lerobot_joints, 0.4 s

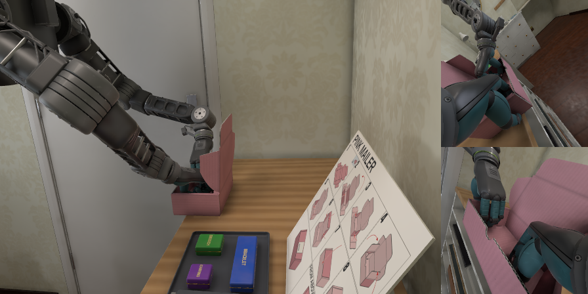R joints 60 25 -118 94 -14 -47 111, 459 2 834, 20 18 -96, 89 38 26, 0, tips 21 44 80, 17 50 125, 6 44 75, -10 40 66. L joints 22 32 -43 82 78 -66 -87, 456 137 838, 11 -6 -99, 23 97 -3, 23, tips 14 -31 123, 21 -69 125, 4 -68 125, -13 -66 121. Torso joints 659. Base. Camera 535 -976 1283, -1 96 -28, 100 -1 -7
{"right_j1.pos": 60.0, "right_j2.pos": 25.5, "right_j3.pos": -118.2, "right_j4.pos": 94.1, "right_j5.pos": -14.3, "right_j6.pos": -47.1, "right_j7.pos": 110.9, "right_grip.pos": 0, "right_thumb_x.pos": 21.2, "right_thumb_y.pos": 44.2, "right_thumb_z.pos": 80.4, "right_index_x.pos": 16.8, "right_index_y.pos": 50.0, "right_index_z.pos": 125.1, "right_middle_x.pos": 5.7, "right_middle_y.pos": 43.5, "right_middle_z.pos": 74.7, "right_ring_x.pos": -10.2, "right_ring_y.pos": 39.9, "right_ring_z.pos": 65.9, "left_j1.pos": 21.9, "left_j2.pos": 32.3, "left_j3.pos": -43.1, "left_j4.pos": 81.9, "left_j5.pos": 77.5, "left_j6.pos": -65.8, "left_j7.pos": -87.4, "left_grip.pos": 24, "left_thumb_x.pos": 13.5, "left_thumb_y.pos": -30.6, "left_thumb_z.pos": 123.0, "left_index_x.pos": 21.4, "left_index_y.pos": -68.6, "left_index_z.pos": 125.2, "left_middle_x.pos": 3.7, "left_middle_y.pos": -68.0, "left_middle_z.pos": 124.9, "left_ring_x.pos": -12.8, "left_ring_y.pos": -66.1, "left_ring_z.pos": 121.4, "t1.pos": 659.0, "forward.pos": 0.0, "left.pos": 0.0, "turn_left.pos": 0.0}

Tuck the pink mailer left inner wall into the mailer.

{"right_j1.pos": 59.3, "right_j2.pos": 24.7, "right_j3.pos": -118.5, "right_j4.pos": 92.5, "right_j5.pos": -14.0, "right_j6.pos": -46.7, "right_j7.pos": 111.0, "right_grip.pos": 0, "right_thumb_x.pos": 21.7, "right_thumb_y.pos": 44.8, "right_thumb_z.pos": 81.2, "right_index_x.pos": 14.8, "right_index_y.pos": 63.0, "right_index_z.pos": 127.1, "right_middle_x.pos": 5.7, "right_middle_y.pos": 43.5, "right_middle_z.pos": 74.7, "right_ring_x.pos": -10.2, "right_ring_y.pos": 39.8, "right_ring_z.pos": 66.4, "left_j1.pos": 21.7, "left_j2.pos": 32.6, "left_j3.pos": -42.8, "left_j4.pos": 81.9, "left_j5.pos": 77.9, "left_j6.pos": -66.0, "left_j7.pos": -87.8, "left_grip.pos": 0, "left_thumb_x.pos": 14.4, "left_thumb_y.pos": -47.6, "left_thumb_z.pos": 117.9, "left_index_x.pos": 20.5, "left_index_y.pos": -53.7, "left_index_z.pos": 121.2, "left_middle_x.pos": 4.3, "left_middle_y.pos": -60.5, "left_middle_z.pos": 122.9, "left_ring_x.pos": -12.7, "left_ring_y.pos": -63.7, "left_ring_z.pos": 120.7, "t1.pos": 658.2, "forward.pos": 0.1, "left.pos": 0.0, "turn_left.pos": 0.0}
